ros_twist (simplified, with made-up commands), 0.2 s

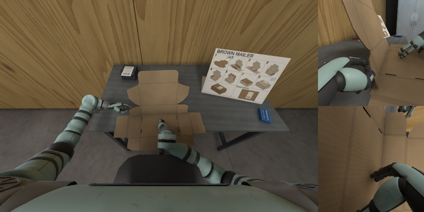R 342 -50 819, 30 -49 -82, 78 62 -8, 81, tips 13 -10 103, 18 87 105, 4 89 105. L 425 210 837, -45 -56 -70, -66 74 -16, 0, tips 28 -65 79, 24 -92 101, 5 -34 54. Base. Head 0 53. Camera 97 2 1425, 55 0 -83, 0 -100 0

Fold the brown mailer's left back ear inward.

right_twist: {linear: {x: 0.000, y: 0.000, z: 0.000}, angular: {x: 0.00, y: 0.00, z: 0.00}}
right_gripper: {position: 0.071}
right_thumb: {thumb_x: 0.000, thumb_y: 0.000, thumb_z: 0.000}
right_index: {index_x: 0.000, index_y: 0.000, index_z: 0.000}
right_middle: {middle_x: 0.000, middle_y: 0.000, middle_z: 0.000}
left_twist: {linear: {x: -0.109, y: -0.034, z: 0.011}, angular: {x: -0.02, y: -0.03, z: 0.08}}
left_gripper: {position: 0.000}
left_thumb: {thumb_x: 0.000, thumb_y: 0.000, thumb_z: 0.000}
left_index: {index_x: 0.000, index_y: 0.000, index_z: 0.000}
left_middle: {middle_x: 0.000, middle_y: 0.000, middle_z: 0.000}
cmd_vel: {linear: {x: 0.000, y: 0.000}, angular: {z: 0.00}}
head: {pan: 0.00, tilt: 0.00}
